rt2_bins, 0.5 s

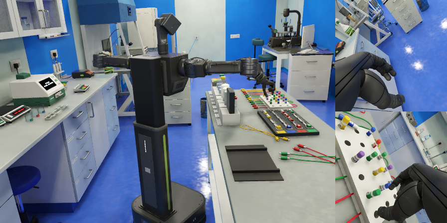R 532 -474 89, -1 -22 -98, 90 -42 9, 23, tips 12 14 104, 13 64 105, 5 36 63, -8 34 55, -18 33 50. L 281 532 135, 0 1 -100, -67 -74 0, 36, tips 13 -15 105, 20 -64 105, 6 -64 105, -8 -34 55, -18 -33 50. Base. Camera -1220 -1184 614, 69 64 -32, 66 -75 -6

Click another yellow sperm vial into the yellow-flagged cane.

0 207 180 130 84 156 176 181 128 128 128 128 128 128 128 128 128 128 128 128 128 128 128 128 128 128 128 128 128 141 128 128 128 128 128 128 128 128 128 128 128 128 128 128 128 128 128 128
